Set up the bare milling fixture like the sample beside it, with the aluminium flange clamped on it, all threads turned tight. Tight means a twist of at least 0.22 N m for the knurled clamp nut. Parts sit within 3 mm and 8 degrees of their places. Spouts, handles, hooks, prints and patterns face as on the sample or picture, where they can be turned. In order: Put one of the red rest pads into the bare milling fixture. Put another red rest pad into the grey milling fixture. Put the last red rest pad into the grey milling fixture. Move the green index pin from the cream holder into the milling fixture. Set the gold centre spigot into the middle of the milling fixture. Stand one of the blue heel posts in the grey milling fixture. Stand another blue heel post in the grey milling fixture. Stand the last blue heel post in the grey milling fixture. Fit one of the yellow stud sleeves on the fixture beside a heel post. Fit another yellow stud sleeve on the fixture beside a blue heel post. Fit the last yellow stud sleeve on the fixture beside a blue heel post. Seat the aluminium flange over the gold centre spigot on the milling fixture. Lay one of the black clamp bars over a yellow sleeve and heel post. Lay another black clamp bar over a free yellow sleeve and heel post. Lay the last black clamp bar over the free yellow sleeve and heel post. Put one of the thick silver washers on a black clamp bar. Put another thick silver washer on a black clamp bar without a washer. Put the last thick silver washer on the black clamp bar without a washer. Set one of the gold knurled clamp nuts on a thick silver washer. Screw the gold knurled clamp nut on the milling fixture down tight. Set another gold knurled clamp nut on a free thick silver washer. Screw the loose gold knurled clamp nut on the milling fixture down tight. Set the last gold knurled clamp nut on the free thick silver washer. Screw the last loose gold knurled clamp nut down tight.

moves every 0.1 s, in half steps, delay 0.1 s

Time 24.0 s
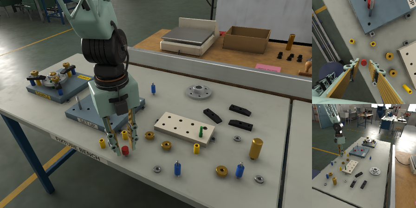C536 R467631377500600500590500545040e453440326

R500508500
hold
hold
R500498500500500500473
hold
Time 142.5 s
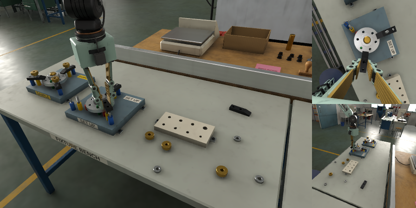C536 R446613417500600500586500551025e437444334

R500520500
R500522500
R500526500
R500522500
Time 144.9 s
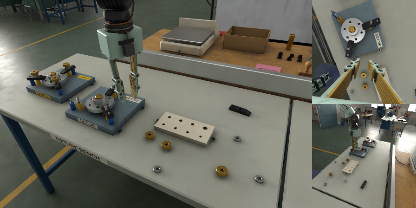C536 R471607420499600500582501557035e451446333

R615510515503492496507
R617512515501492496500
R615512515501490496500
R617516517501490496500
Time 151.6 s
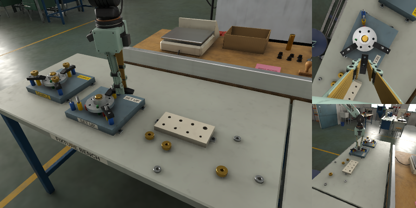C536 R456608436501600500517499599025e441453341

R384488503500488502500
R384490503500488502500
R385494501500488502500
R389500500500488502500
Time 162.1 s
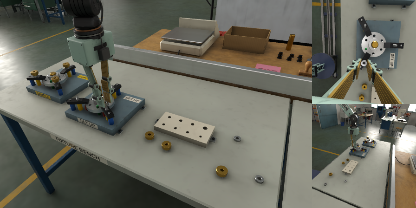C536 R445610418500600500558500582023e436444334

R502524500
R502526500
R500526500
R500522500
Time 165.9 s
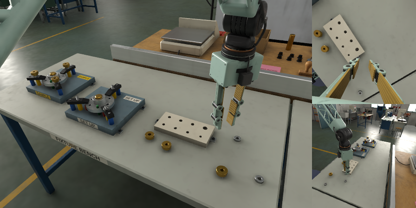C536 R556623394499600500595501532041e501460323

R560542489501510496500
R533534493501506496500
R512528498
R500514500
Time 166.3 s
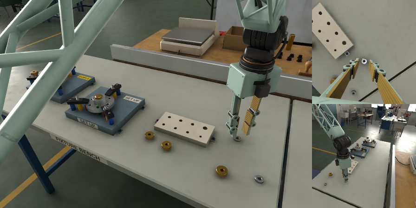C536 R567631392499600500597501525041e510468323

R500506502
hold
hold
R498500500
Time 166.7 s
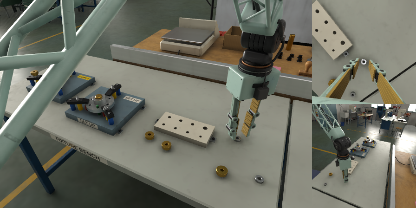C536 R567632392500600500597500526041e510469324

hold
R498502500
R498510500
R498520500
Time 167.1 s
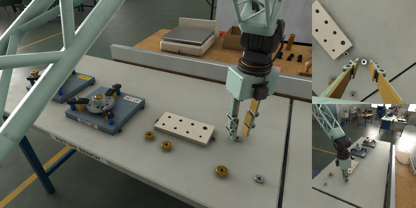C536 R567632392500600500597500526041e510469324

R500526500
R500522500
R500512500
hold
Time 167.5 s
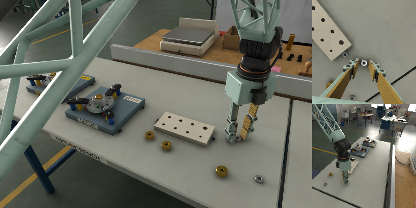C536 R566637392500600500597500526041e511472325

hold
R500500500500502500473
R500500500
R500500500500500500500
hold
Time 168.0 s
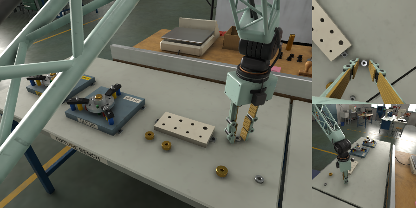C536 R566637392500600500597500525040e511472325

hold
hold
hold
hold
R498484502
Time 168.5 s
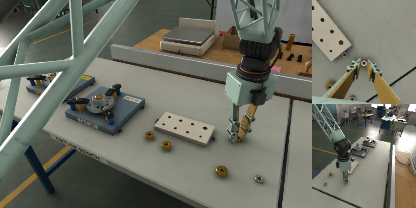C536 R566637392500600500597500525023e511472325

R491468505
R469450516500502500500
R443446530500504500500
R419446545498506500500
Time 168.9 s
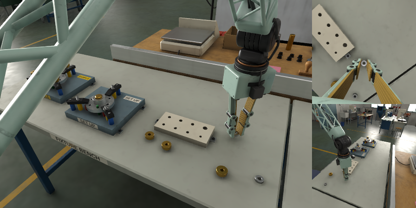C536 R563630394500600501597500524023e509468324

R406450549498506502500
R399460552498506502500
R397464554500506502500
R397468556500506502500
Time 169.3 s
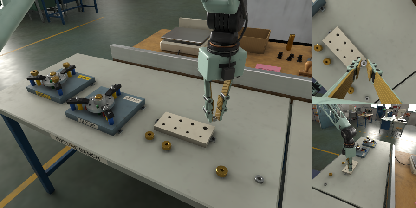C536 R543620404501600500598499520023e495461328

R397472554499506504500
R397474554501508504500
R397476556502508502500
R397476556502506502500
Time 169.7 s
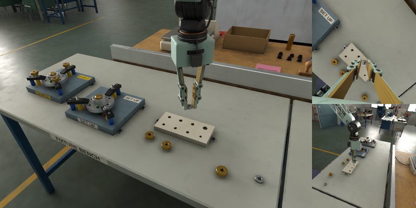C536 R522614416501600500599499515023e482457332

R397478556500506502500
R397480556500506502500
R395480557502506502500
R393482555502506502500
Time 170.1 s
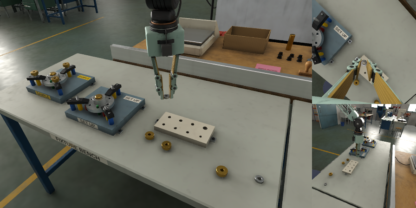C536 R501610427501600499599499510023e469456337

R395484555502506502500
R395486555502506502500
R395488555502506502500
R395490555502508502500
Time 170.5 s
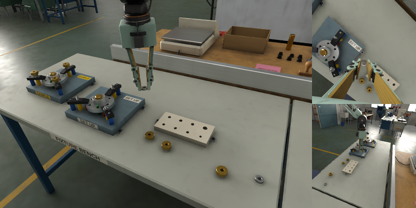C536 R479607439501600500600499506023e456457342

R395494555502508502500
R395498555502506502500
R397500556502506502500
R410508549502506502500
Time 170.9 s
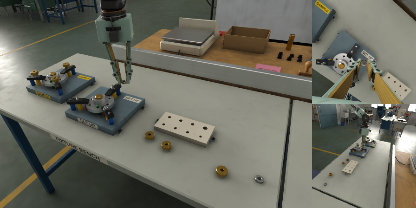C536 R458605450501600499600499500023e444462348

R427518540502504502500
R456522524
R482522510
R498516502
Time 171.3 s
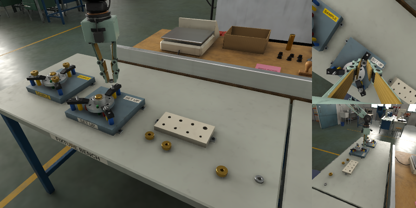C536 R445609457501600499600499498023e435468354

hold
R500502498
hold
hold
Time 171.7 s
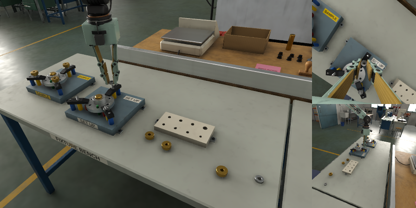C536 R445610457500600500600500498023e436469354

R500500500
hold
R500506500500502500500
R500510500
R500516500
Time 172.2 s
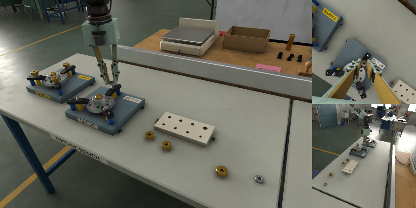C536 R445611457500600500600500497023e436469354

R500518500
R500522500
R500524500
R500522500
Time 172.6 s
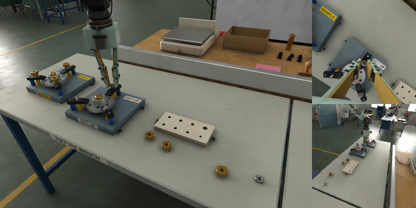C536 R445615457500600500600500497023e436470355

R500516500
hold
hold
hold
R500500500500500500510
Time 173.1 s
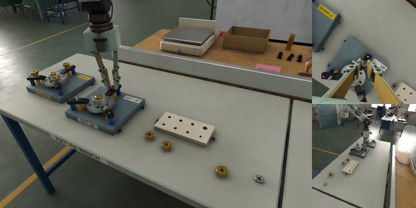C536 R445617457500600500600500497023e436472356

hold
hold
hold
hold
hold
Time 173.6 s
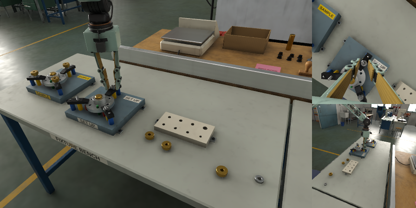C536 R445617457500600500600500497033e436472356

R500498500
R500484500
R502468498
R512458490500502500500
R528460476500504500500
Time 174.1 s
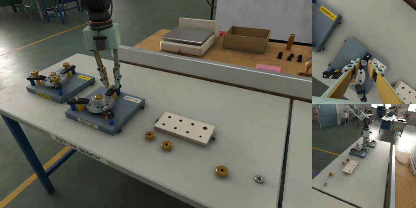C536 R445614457500600500600500497033e436470355

R553468455500506500500
R574476436498510502500
R588488426498512502500
R590494424498512500500
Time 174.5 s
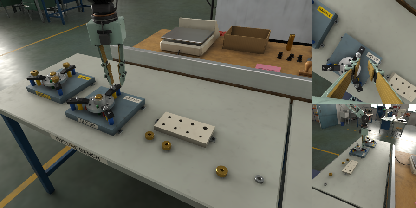C536 R454607449500600501600500493033e441461348

R590498422498510500500
R590502424498510500500
R590506424496512499500
R588506424496512497507
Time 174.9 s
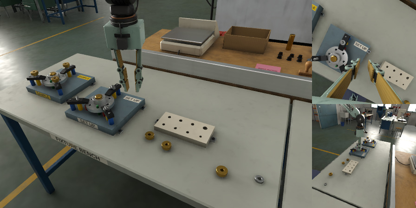C536 R473607433499600501599501485033e452452339

R590508424496512497500
R590510424498510498500
R590510424498510500500
R588512424498512500500
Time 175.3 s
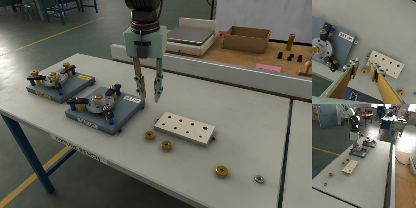C536 R491609417499600501597501477040e462447331

R590514424496512497500
R588516426496512497500
R588514426496510497500
R588516424498510498500
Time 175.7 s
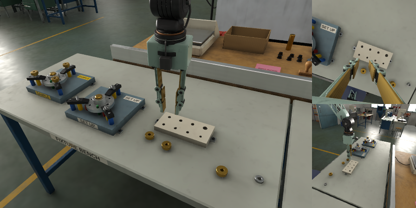C536 R509611402499600501595501469040e473445324

R588516424498512498500
R588518424498512498500
R588518426498512498500
R588522426496510497500
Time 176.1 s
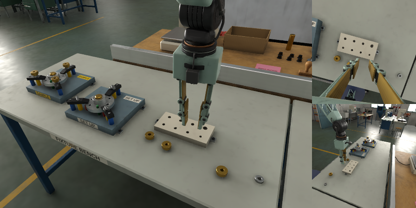C536 R527614386499600501592501462040e485444317

R588520426496510497500
R588524426498512498500
R588524426498512498500
R586526426498512498500
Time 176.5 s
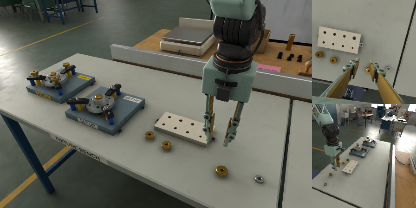C536 R545619371499600501589501455040e497445310

R585530428498510498500
R583534429498510498500
R572536440498510498500
R555536454498508498500
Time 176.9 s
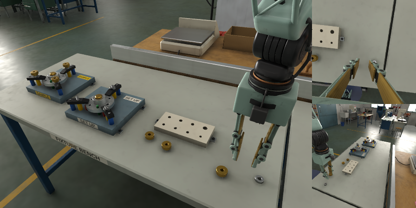C536 R562625356499600501585502448040e510449303

R530532472
R514526490
R502516500
hold
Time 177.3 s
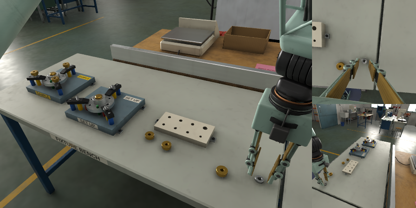C536 R570632349498600501583502445040e517453301

R498502500498500498500
hold
hold
hold
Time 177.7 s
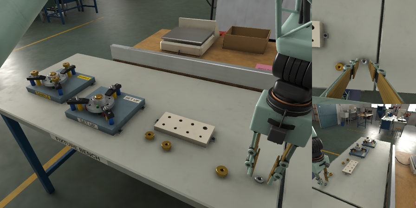C536 R570632349500600500583500445040e517454302

R502510502
R504520503
R502526502
R500520500
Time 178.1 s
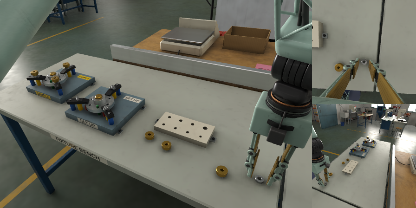C536 R570634349500600500583500445040e517455302

hold
hold
hold
R500500500500500500473
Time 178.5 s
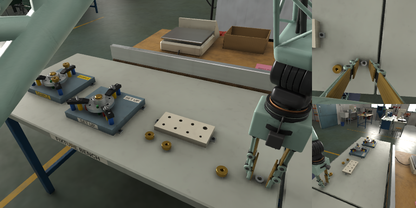C536 R570637349500600500583500445040e518457303

hold
hold
hold
hold
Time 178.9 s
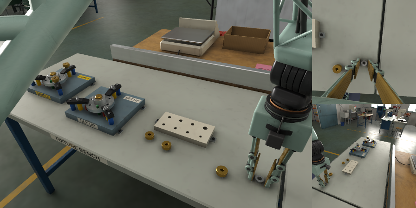C536 R570637349500600500583500445026e518457303

hold
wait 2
R498486502
R489474506500502498500
R465462519500504498500
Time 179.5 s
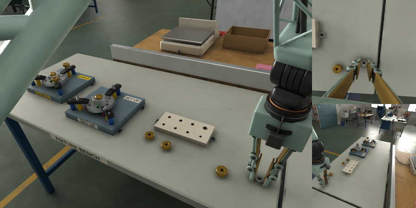C536 R570636349500600500583500445023e518456303

R438462535500506500500
R416464546498508500500
R405466553498508502500
R401472554500508502500
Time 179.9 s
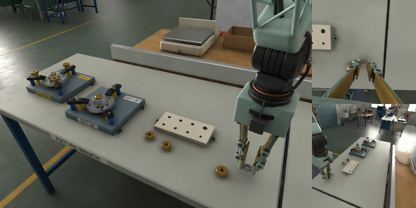C536 R559629356501600500581499441023e508449305

R401472554501508504500
R401476554501508504500
R401478554501508504500
R401478556499508504500
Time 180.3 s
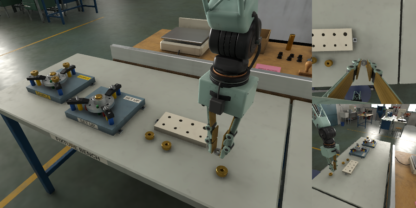C536 R539623367502600500577499437023e494444311

R401478554502508502500
R399480556502508502500
R399482554501510504500
R399482556499510504500
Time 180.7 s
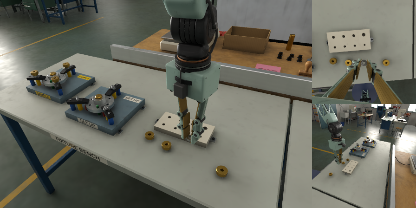C536 R518619378502600500574498432023e480441316

R401482554499508504500
R401482556502508502500
R401484556502508502500
R399484556501508504500
